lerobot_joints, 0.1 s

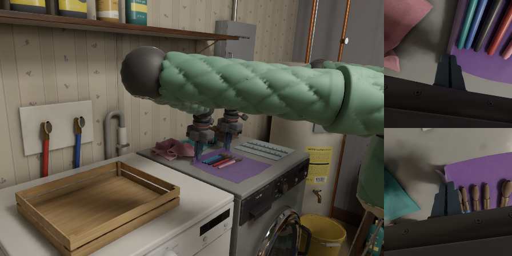R joints 95 37 -108 108 -96 73 -16, 745 -100 37, 9 1 -100, -100 3 -9, 2. L joints 98 36 -112 107 86 -70 -19, 751 96 35, 9 -1 -100, -100 3 -9, 2. Torso joints 654. Base. Camera 35 944 449, 64 -72 -26, -74 -67 4
{"right_j1.pos": 95.3, "right_j2.pos": 37.4, "right_j3.pos": -108.0, "right_j4.pos": 108.5, "right_j5.pos": -96.1, "right_j6.pos": 72.5, "right_j7.pos": -16.4, "right_grip.pos": 2, "left_j1.pos": 98.0, "left_j2.pos": 35.8, "left_j3.pos": -111.6, "left_j4.pos": 107.5, "left_j5.pos": 85.9, "left_j6.pos": -69.9, "left_j7.pos": -19.5, "left_grip.pos": 2, "t1.pos": 654.1, "forward.pos": 0.0, "left.pos": 0.0, "turn_left.pos": 0.0}

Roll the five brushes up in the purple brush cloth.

{"right_j1.pos": 96.0, "right_j2.pos": 38.2, "right_j3.pos": -108.4, "right_j4.pos": 111.4, "right_j5.pos": -100.2, "right_j6.pos": 71.8, "right_j7.pos": -13.2, "right_grip.pos": 0, "left_j1.pos": 98.9, "left_j2.pos": 36.5, "left_j3.pos": -112.1, "left_j4.pos": 110.6, "left_j5.pos": 81.4, "left_j6.pos": -69.3, "left_j7.pos": -15.8, "left_grip.pos": 0, "t1.pos": 654.1, "forward.pos": 0.1, "left.pos": 0.0, "turn_left.pos": 0.0}
